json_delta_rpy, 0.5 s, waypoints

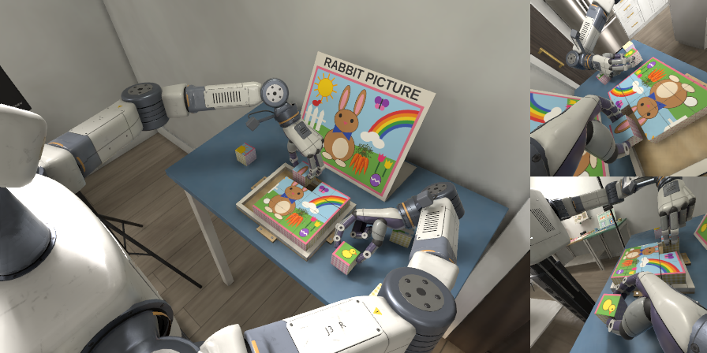R 494 -199 902, -85 1 -53, 0 100 0, 40, tips 14 19 124, 24 73 125, 7 74 125, -10 43 55, -22 42 51. L 611 30 924, 0 0 -100, 1 100 0, 40, tips 15 -19 124, 24 -74 125, 7 -74 125, -10 -43 56, -22 -41 51. Base. Camera 127 -376 1588, 44 52 -73, 69 -72 -10

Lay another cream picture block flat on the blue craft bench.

{"right": {"position": {"x": -0.2, "y": -0.2, "z": -2.5}, "grip": 0.26, "thumb": {"thumb_x": 2.4, "thumb_y": 19.2, "thumb_z": -3.8}, "index": {"index_x": -1.1, "index_y": -10.4, "index_z": -2.1}, "middle": {"middle_x": -0.4, "middle_y": -9.6, "middle_z": -2.5}, "ring": {"ring_x": -0.1, "ring_y": 0.3, "ring_z": -0.2}, "little": {"little_x": 0.4, "little_y": 0.0, "little_z": 0.1}}, "left": {"position": {"x": -1.0, "y": -0.3, "z": -3.8}, "rotation": {"roll": 0.0, "pitch": -0.1, "yaw": 0.0}, "grip": 0.26, "thumb": {"thumb_x": 1.3, "thumb_y": -19.9, "thumb_z": -4.2}, "index": {"index_x": -1.1, "index_y": 10.5, "index_z": -1.9}, "middle": {"middle_x": -0.4, "middle_y": 9.7, "middle_z": -2.8}, "ring": {"ring_x": -0.1, "ring_y": -0.3, "ring_z": -0.1}, "little": {"little_x": 0.4, "little_y": 0.0, "little_z": -0.1}}}
